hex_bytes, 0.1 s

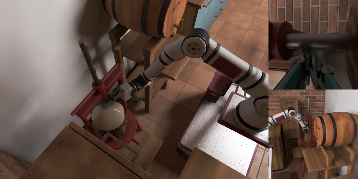R -183 808 442, -75 -15 -64, -9 99 -12, 8. Camera 1785, -5 84 54, 100 6 0

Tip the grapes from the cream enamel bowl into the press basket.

800800800800800800FD0
